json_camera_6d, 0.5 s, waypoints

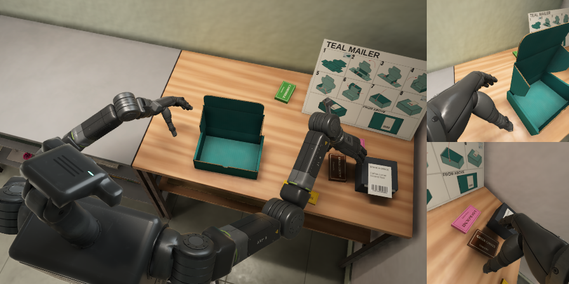R 441 39 1195, 4 48 88, 99 11 -10, 96, tips 15 -12 123, 21 106 124, 4 107 126, -13 107 122, -28 104 102. L -111 -77 1219, 52 59 62, -41 81 -42, 96, tips 15 12 123, 21 -106 124, 4 -106 125, -13 -107 121, -28 -104 102. Base. Camera 1969, -4 -48 -88
{"right": {"position": [0.441, 0.039, 1.195], "rotation": [0.141, -0.871, 0.470, 0.989, 0.105, -0.101], "gripper": 0.096, "thumb": [0.015, -0.012, 0.123], "index": [0.021, 0.106, 0.124], "middle": [0.004, 0.107, 0.126], "ring": [-0.013, 0.107, 0.122], "little": [-0.028, 0.104, 0.102]}, "left": {"position": [-0.111, -0.077, 1.219], "rotation": [0.751, 0.033, -0.659, -0.408, 0.809, -0.424], "gripper": 0.096, "thumb": [0.015, 0.012, 0.123], "index": [0.021, -0.106, 0.124], "middle": [0.004, -0.106, 0.125], "ring": [-0.013, -0.107, 0.121], "little": [-0.028, -0.104, 0.102]}, "base": [0.000, 0.000, 0.000]}

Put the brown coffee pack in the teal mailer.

{"right": {"position": [0.443, 0.081, 1.276], "rotation": [0.140, -0.872, 0.470, 0.989, 0.105, -0.101], "gripper": 0.096, "thumb": [0.015, -0.012, 0.124], "index": [0.021, 0.106, 0.124], "middle": [0.004, 0.107, 0.126], "ring": [-0.012, 0.107, 0.122], "little": [-0.028, 0.105, 0.102]}, "left": {"position": [-0.111, -0.077, 1.219], "rotation": [0.750, 0.032, -0.660, -0.408, 0.809, -0.424], "gripper": 0.096, "thumb": [0.015, 0.012, 0.123], "index": [0.021, -0.106, 0.124], "middle": [0.004, -0.106, 0.125], "ring": [-0.012, -0.106, 0.122], "little": [-0.028, -0.104, 0.103]}, "base": [0.000, 0.000, 0.000]}
